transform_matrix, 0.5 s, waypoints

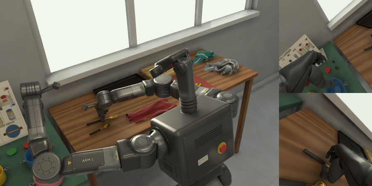R 602 157 11, 0 -1 -100, 98 -19 0, 13, tips 18 27 106, 18 67 108, 6 43 74, -10 40 66, -22 39 59. L 546 463 222, 1 0 -100, -100 0 -1, 72, tips 15 -3 125, 21 -90 126, 4 -91 125, -13 -91 122, -28 -93 108. Base. Camera -510 584 937, 71 -44 -55, -56 -83 -6
right matrix: 0.192 0.981 0.003 0.602 0.981 -0.192 -0.007 0.157 -0.006 0.004 -1.000 0.011; gripper: 0.013; thumb: 0.018 0.027 0.106; index: 0.018 0.067 0.108; middle: 0.006 0.043 0.074; ring: -0.010 0.040 0.066; little: -0.022 0.039 0.059
left matrix: 0.000 -1.000 0.007 0.546 -1.000 0.000 -0.002 0.463 0.002 -0.007 -1.000 0.222; gripper: 0.072; thumb: 0.015 -0.003 0.125; index: 0.021 -0.090 0.126; middle: 0.004 -0.091 0.125; ring: -0.013 -0.091 0.122; little: -0.028 -0.093 0.108
base: 0.000 0.000 0.000

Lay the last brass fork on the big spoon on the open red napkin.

right matrix: 0.192 0.981 0.003 0.602 0.981 -0.192 -0.006 0.158 -0.006 0.004 -1.000 -0.006; little: -0.022 0.039 0.060
left index: 0.021 -0.091 0.126
